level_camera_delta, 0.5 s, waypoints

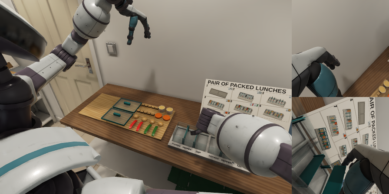R 385 600 501, 61 75 -25, 45 -7 89, 68, tips 21 -2 154, 22 118 155, 9 55 81. L -50 229 889, 0 100 0, -66 0 -75, 119, tips 22 14 152, 30 -130 154, 6 -130 154. Base. Camera 716, -3 57 82, 100 6 0

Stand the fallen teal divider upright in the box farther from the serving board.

R500506500499500500485t500505501i500496501m500500500 L500500500 B500500500
